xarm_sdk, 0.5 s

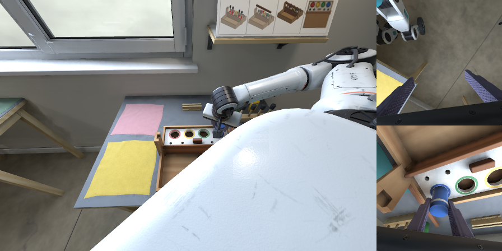R 306 -414 92, 15 -40 -91, 93 36 -1, 42. L 341 371 262, 0 0 -100, 0 100 0, 128. Base. Head -42 50. Camera 127 -52 550, 48 -43 -77, -67 -74 0
right.set_servo_cartesian([305.8, -414.2, 92.2, -179.5, 25.0, 111.5])
right.set_gripper_position(279)
left.set_servo_cartesian([340.8, 371.3, 261.9, 180.0, 0.0, -180.0])
left.set_gripper_position(850)
base.move(0.0, 0.0, 0.0)
head.move(-42.0, 50.1)

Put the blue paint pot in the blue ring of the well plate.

right.set_servo_cartesian([306.1, -414.3, 80.1, -179.5, 25.1, 118.2])
right.set_gripper_position(240)
base.move(0.1, 0.1, 0.0)
